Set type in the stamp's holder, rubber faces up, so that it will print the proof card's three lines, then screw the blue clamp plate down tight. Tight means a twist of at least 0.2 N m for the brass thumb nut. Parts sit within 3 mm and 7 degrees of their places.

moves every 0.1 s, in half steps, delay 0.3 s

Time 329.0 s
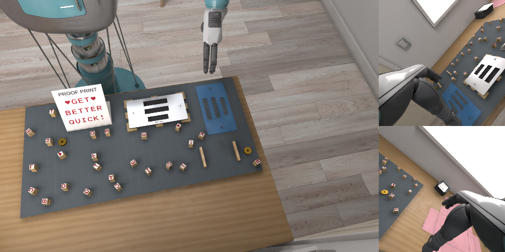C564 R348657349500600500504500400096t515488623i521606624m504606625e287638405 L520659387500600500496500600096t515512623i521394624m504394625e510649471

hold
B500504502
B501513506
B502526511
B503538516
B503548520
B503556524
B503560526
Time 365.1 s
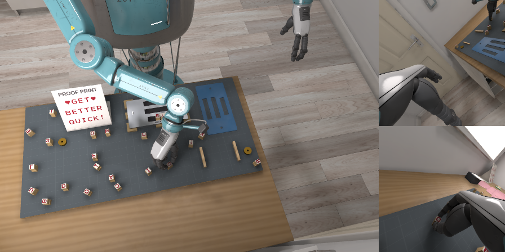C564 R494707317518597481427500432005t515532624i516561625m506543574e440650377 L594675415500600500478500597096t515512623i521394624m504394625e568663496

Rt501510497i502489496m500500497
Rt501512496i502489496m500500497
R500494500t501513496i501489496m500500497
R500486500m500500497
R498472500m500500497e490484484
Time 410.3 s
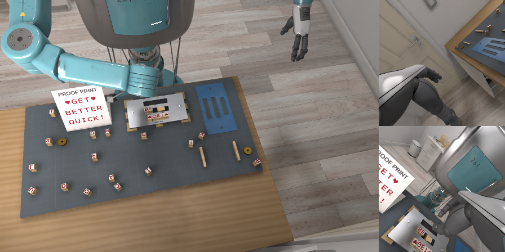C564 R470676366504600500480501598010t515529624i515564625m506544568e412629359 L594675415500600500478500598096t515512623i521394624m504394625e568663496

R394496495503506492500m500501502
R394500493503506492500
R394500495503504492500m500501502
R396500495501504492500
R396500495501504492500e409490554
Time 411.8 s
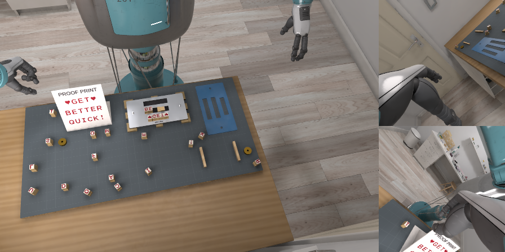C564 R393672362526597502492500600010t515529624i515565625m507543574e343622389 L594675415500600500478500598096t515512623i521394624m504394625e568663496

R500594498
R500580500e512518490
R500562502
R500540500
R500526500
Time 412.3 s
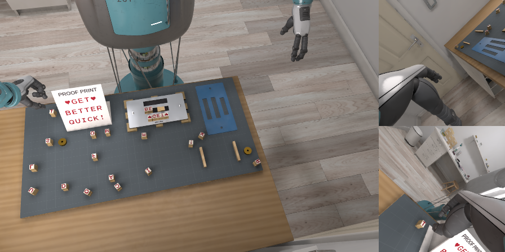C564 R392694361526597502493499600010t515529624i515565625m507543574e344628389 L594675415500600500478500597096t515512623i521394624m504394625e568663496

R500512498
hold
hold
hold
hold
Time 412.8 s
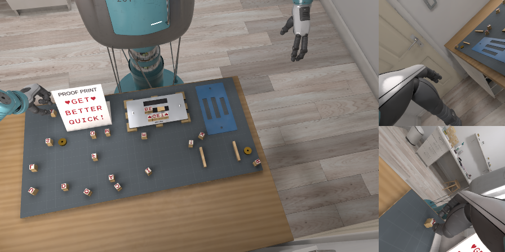C564 R392702361526597502493500600010t515529624i515565625m507543574e346630388 L594676415500600500478500597096t515512623i521394624m504394625e568663496

R504502499
R508504497
R507508497
R502510498
R500516500
R500520500
R500518500
R500512500
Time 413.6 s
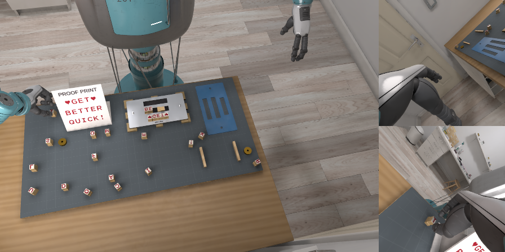C564 R393703361526597502493500600010t515529624i515565625m507543574e347631387 L594676415500600500478500597096t515512623i521394624m504394625e568663496

hold
hold
hold
Rt500504500i501495500
hold
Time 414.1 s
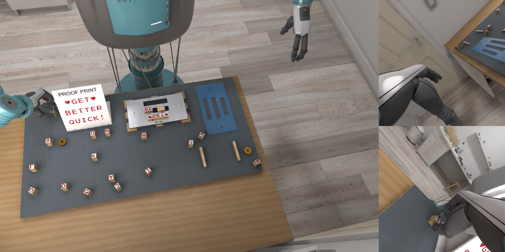C564 R393707361526597502493500600010t515529624i515565625m507543574e348633386 L594675415500600500478500597096t515512623i521394624m504394625e568663496

Ri501495500
Rt500503500i500497500
Rt500502500i500497499
Rt501506498i501492497m500500498
Rt501511496i502488495m500500497
Rt501512496m500500497
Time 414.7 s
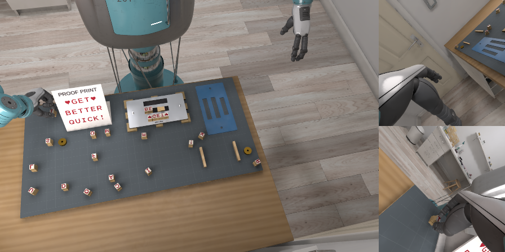C564 R393707361526597502493500600005t515532624i516560626m507543574e348633387 L594675415500600500478500597096t515512623i521394624m504394625e568663496

R500494500t501513496i502489496m500500497
R500482500i502489497m500500497
R500462500m500500497
R500438500m500500497
R500412500
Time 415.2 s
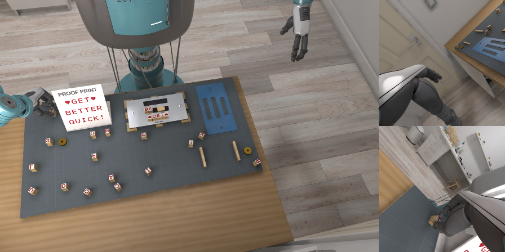C564 R393706361526597502493500600003t515533624i516558625m507543570e348633387 L594676415500600500478500597096t515512623i521394624m504394625e568663496

R500394500t501511497m500500497
R502386500
R502390500m500500497
R507406497502506500500
R515428494502514500500e503476492
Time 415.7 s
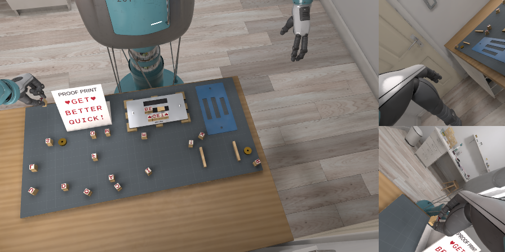C564 R393685361526597501493501600003t515533624i516558625m507544566e344627389 L594675415500600500478500597096t515512623i521394624m504394625e568663496

R534454487502530498500m500501499
R558478478502552498500
R576494475504568499500
R584500476504578499500
R588500478503582496500
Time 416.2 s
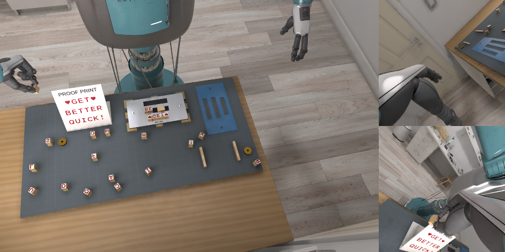C564 R398666359526597498509500600003t515533624i516558625m507544563e343620389 L594675415500600500478500597096t515512623i521394624m504394625e568663496

R587500482503582496500
R587500486503582494500t502512497
R588502491501582494500e495494505
R585502496499580496500
R579500499499574496500
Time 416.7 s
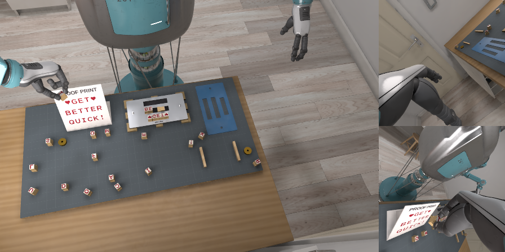C564 R420666353520597485571497570003t515533624i516558625m507545563e344621388 L594675415500600500478500597096t515512623i521394624m504394625e568663496

R574500503499568494500t502510497i501490496
R572500506499564494500t502509497i501491497
R571500510499564496500t502508497
R573500515497566495500t501509497
R576500517497570495500t501511496i501489496
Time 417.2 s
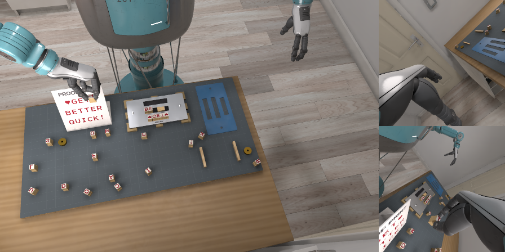C564 R440666352508597475599494510003t516533624i516558625m507545563e346621386 L594675415500600500478500597096t515512623i521394624m504394625e568663496

R580502518497574495500
R586508522495578495500t501512497i502488496
R589524527495582495500
R588550533494582497500
R585578539494580499500
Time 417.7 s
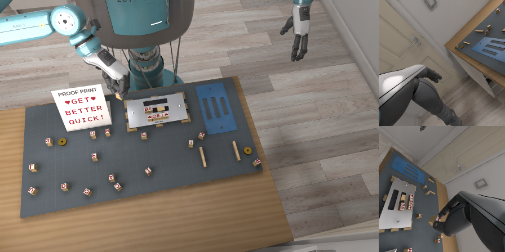C564 R459667356494596474586492450003t516533624i516558625m507545563e365626370 L594675415500600500478500597096t515512623i521394624m504394625e568663496

R579604542494572499500e675550519
R562614535494560499500e640512522
R538604520494538499500t501510496i502489496e587514525
R517584510496520499500e539530524
R505558505t501510497
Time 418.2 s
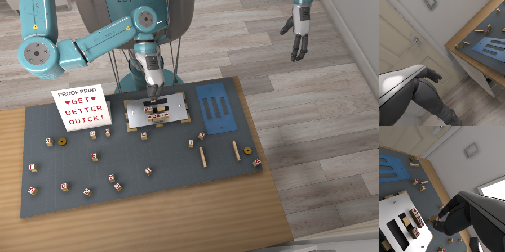C564 R480685365480596480534488407003t516534624i516558625m507545563e413642363 L594675415500600500478500597096t515512623i521394624m504394625e568663496

R502534502t501512497i502488496
hold
Rt501513496
hold
R500500500
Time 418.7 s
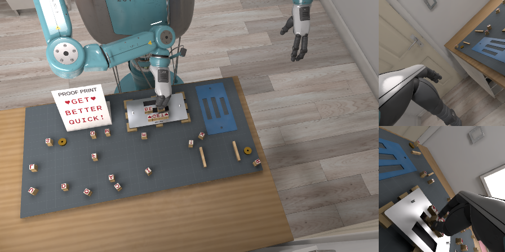C564 R484702367477595481521486403003t516533624i516558625m507545563e425647368 L594676415500600500478500598096t515512623i521394624m504394625e568663496

hold
Rt501511497
hold
hold
R500498500501500496500
R498494500501498490500i501489496
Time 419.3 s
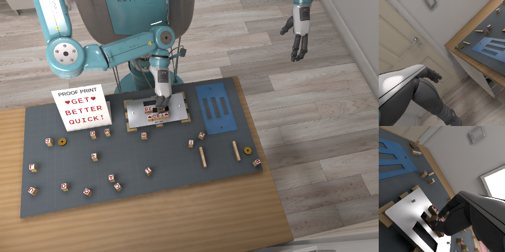C564 R484702367477596481521486403003t516534624i516558625m507545563e425647368 L594676415500600500478500597096t515512623i521394624m504394625e568663496

R498494500505498482500
R496496499506498475500t500510497i501490497
R496500501507496469500
R496500499507494465500
R496500499509494463500e432504494
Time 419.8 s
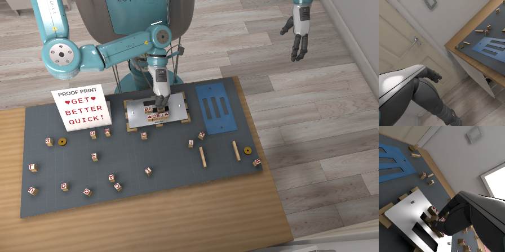C564 R484701367484597482521486403003t516533624i516558625m507545563e421647367 L594676415500600500478500598096t515512623i521394624m504394625e568663496

R494500499510496461500t501509498i502491497
R494500499508496461500t501508498
R494500499507496463500
R494502499507494463500t501507498i501492498e432506510
R496502499507494463500i500493498
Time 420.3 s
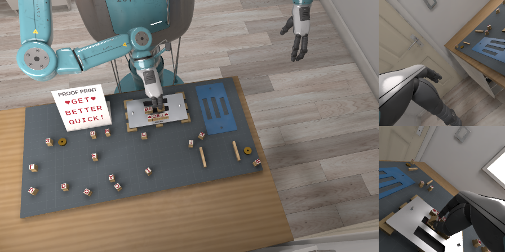C564 R484701367516598490521486403003t515534624i516559626m507545563e405649366 L594676415500600500478500598096t515512623i521394624m504394625e568663496

R496502501509496465500
R496502499508498471500t501506498i501493498
R498502500505498479500t501505498i501494498
R498502500502498486500i501495498m500500501
R498504500t501506498i501494498
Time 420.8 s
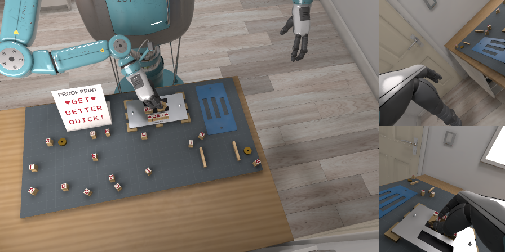C564 R484701368547588497520486403004t515533624i516559626m507545563e388652370 L594676415500600500478500598096t515512623i521394624m504394625e568663496

R500506500500500498500t501510497i501491497
Rt501512497i502488496
Rt501513497m500500499
hold
Rt501512496i502487495
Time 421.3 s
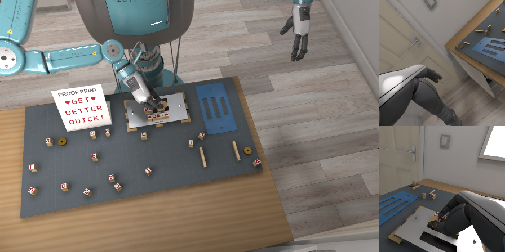C564 R484701368557582500520487403004t515533624i516559625m507545564e382654372 L594675415500600500478500597096t515512623i521394624m504394625e568663496

Rt501511496i501488496
Rt501510497i501489497
Rt501510497i502490497
Ri502489496
Rt501509497i502490496
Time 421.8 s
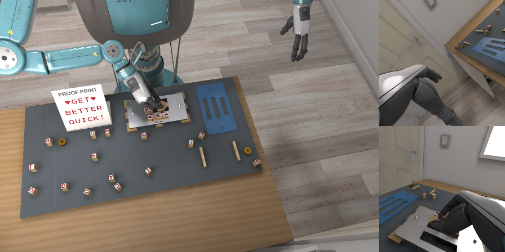C564 R484701368557582500520487403003t515534624i516558625m507545563e382654372 L594675415500600500478500598096t515512623i521394624m504394625e568663496

R498500500496500497500t501508498i501492497
R494498499492500497500t501509497i501491497e493500503
R490500499490502497500t501512496i501488496e493500503
R492504499492502499500i502488496e495504505
R495508503t501512496i502487496
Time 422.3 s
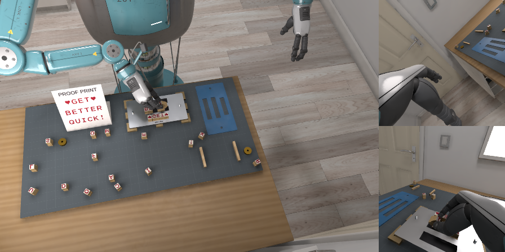C564 R484701368557582499519485403003t515533624i516558625m507545563e382654373 L594676415500600500478500597096t515512623i521394624m504394625e568663496

R497506506502500500500
R498504502510500501500
R499502496520500505500
R501504490523500505500
R502506488521500505500t501511497i502489496
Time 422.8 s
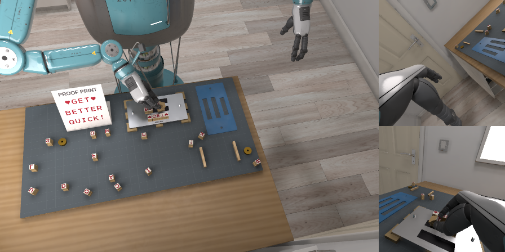C564 R482702368558581495519481404003t515534624i516558626m507545563e381655374 L594676415500600500478500597096t515512623i521394624m504394625e568663496

R499508490516500502500
R499506494510500501500t501510497
R498504498i501490496
Rt501511497
Rt502512496i502489496
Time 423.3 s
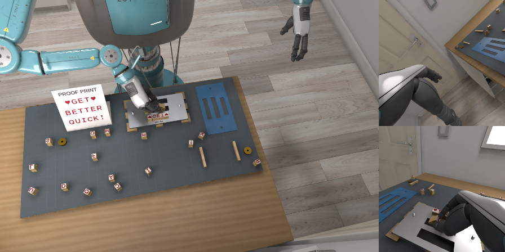C564 R482704367555583509519498402003t515533624i516558625m507545563e381651371 L594676415500600500478500597096t515512623i521394624m504394625e568663496

Rt502513496i502488496
hold
hold
R500498498
R500494498
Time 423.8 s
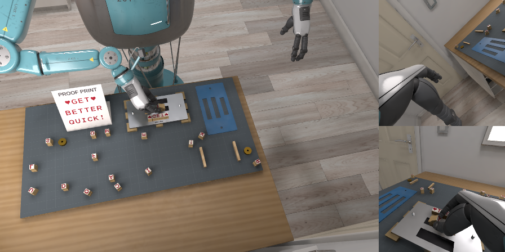C564 R482704366555583511519500402003t515533624i516558625m507545563e380651371 L594676415500600500478500597096t515512623i521394624m504394625e568663496

R508494503488500498500e508506499
R515498508475502494500e517524507
R513500510477502495500
R505500505
hold
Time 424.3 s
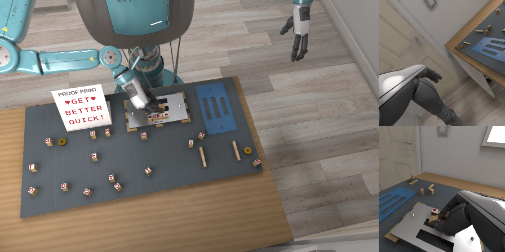C564 R482703366555583508519497402003t515534624i516558625m507545563e381651371 L594676415500600500478500597096t515512623i521394624m504394625e568663496

hold
hold
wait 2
R500498500499500504500
R500494500499500510500
R502492500495502518500
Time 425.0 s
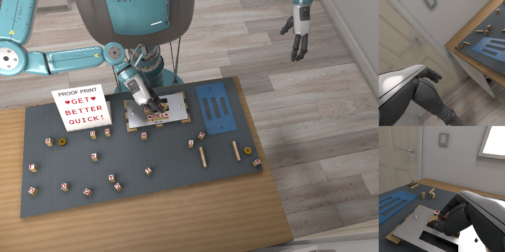C564 R484703367557582499518487402003t515534624i516558625m507545563e383654372 L594675415500600500478500598096t515512623i521394624m504394625e568663496

R504494501495504523500
R504496503494504529500
R504496501491504535500e561488481
R504498501491504537500
R504498501491504537500
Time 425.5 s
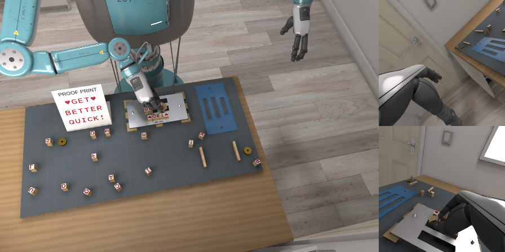C564 R484702367545589496518486403003t515534624i516558625m507545563e388653370 L594675415500600500478500597096t515512623i521394624m504394625e568663496

R504496503491504537500
R504496501491506537500e572488494
R506498501491506537500
R506498501491504537500
R504498503493504533500
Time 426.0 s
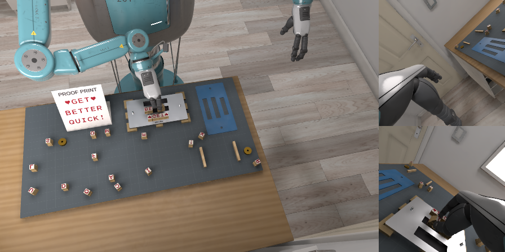C564 R484702367514598487519484403003t515534624i516558625m507545563e404651367 L594675415500600500478500597096t515512623i521394624m504394625e568663496

R502498502494504529500
R502500502495502521500
R502500500496502512500
R502504500499502506500
R500506500500500502500
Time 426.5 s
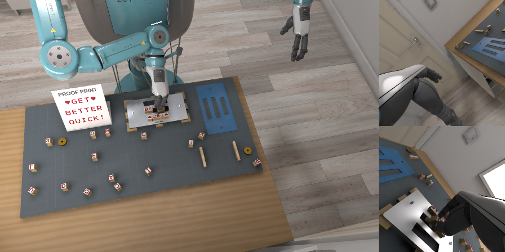C564 R484702367484597480521483404003t515534624i516558625m507545563e420649368 L594675415500600500478500597096t515512623i521394624m504394625e568663496

hold
R500502500
hold
hold
hold
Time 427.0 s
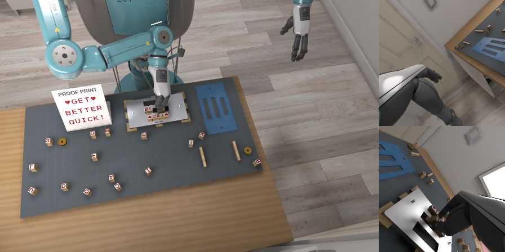C564 R484702367480596479521483404003t515534624i516558625m507545563e423649369 L594675415500600500478500598096t515512623i521394624m504394625e568663496

Rt500512496
R498506502496498499500
R496508501
R496510501
R496510501
R495510503502500500500e500498498
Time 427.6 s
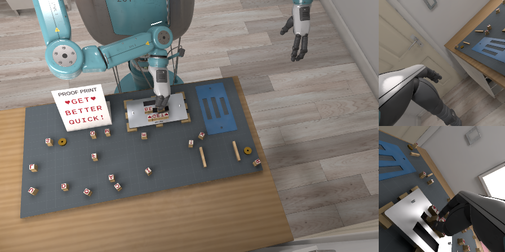C564 R484703367481596478521482404003t515534624i516559625m507545563e423649369 L594676415500600500478500597096t515512623i521394624m504394625e568663496

R495510503508500503500t502509497
R498508498514500504500
R499508494516500504500i503485495
R499512494516500502500
R499512494512500502500
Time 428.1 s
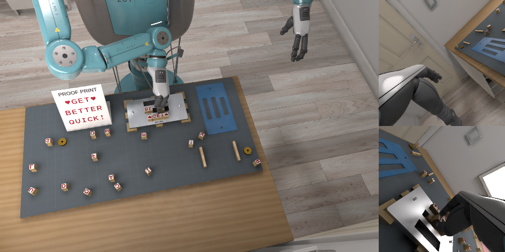C564 R483704368480596479522483404002t514535623i516560626m507545563e423649368 L594676415500600500478500597096t515512623i521394624m504394625e568663496

R497512495t503511497i501487495
R497514495504500501500
R500500498500500500500
R500500500
hold
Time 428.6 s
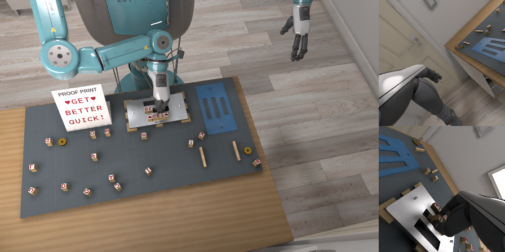C564 R483705367478597489522494403003t514533623i516558625m507545563e421649368 L594675415500600500478500598096t515512623i521394624m504394625e568663496

hold
hold
R500502500
hold
R500502502502502500500
R498498500502508500500
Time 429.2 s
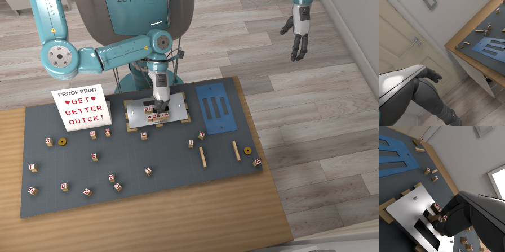C564 R483704367478597489522494403003t514533624i516558625m507545563e421649368 L594675415500600500478500597096t515512623i521394624m504394625e568663496

R494498497502508498500t504513496i502489496
R490498497
R486500496
R484500496
R488500496
hold
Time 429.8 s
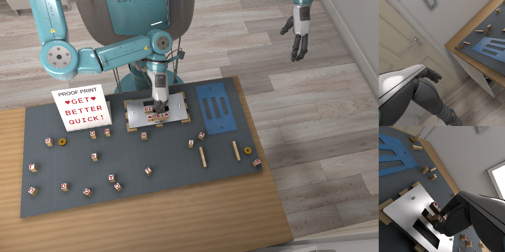C564 R482704367478597491518495402003t516533624i516558625m507545563e420649368 L594676415500600500478500597096t515512623i521394624m504394625e568663496

R496500497
R498500500
hold
hold
hold
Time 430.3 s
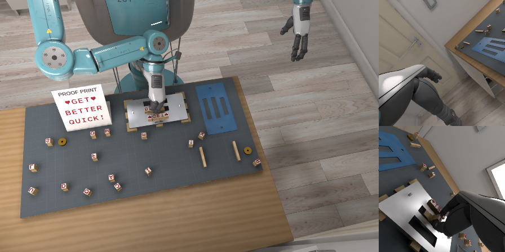C564 R479704366479597491518495402003t516533624i516558625m507545563e418649367 L594675415500600500478500597096t515512623i521394624m504394625e568663496

hold
R502500500
hold
Rt501513496i502488496
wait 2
R500500500502500502500
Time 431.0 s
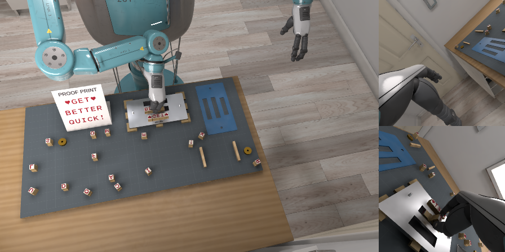C564 R479704366478597491518495402003t516533624i516558625m507545563e418649367 L594675415500600500478500597096t515512623i521394624m504394625e568663496

R498500498505496505500
R496500497507492505500
R496502497
R498504500502496500500
R502506500
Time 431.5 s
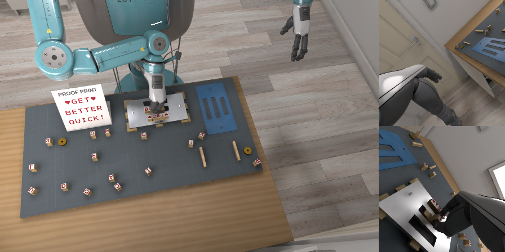C564 R479704366476597493520498402003t516534624i516558625m507545563e418649367 L594676415500600500478500597096t515512623i521394624m504394625e568663496

R504504501
R506502501
R510500501
R512500504
R512500504
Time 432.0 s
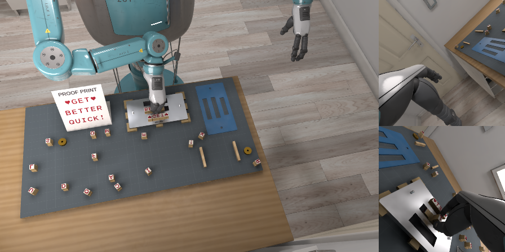C564 R479705366476597494523499403003t516534624i516558625m507545563e417649367 L594675415500600500478500597096t515512623i521394624m504394625e568663496

R510500501
R510500501
hold
R504500501
R502500500
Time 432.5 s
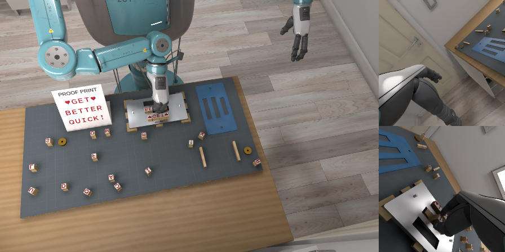C564 R482705366476597494523499403003t516534624i516558625m507545563e420649367 L594675415500600500478500597096t515512623i521394624m504394625e568663496

hold
hold
R498498500498500498500
R498494500
R500490502
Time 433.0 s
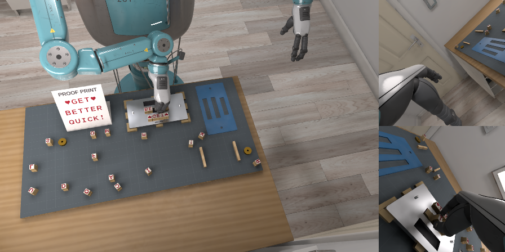C564 R483705367476597494523499403003t515534624i516558625m507545563e421649368 L594675415500600500478500598096t515512623i521394624m504394625e568663496

R505488505
R519490511e524492501
R534494519
R543498522
R543502522e541514524
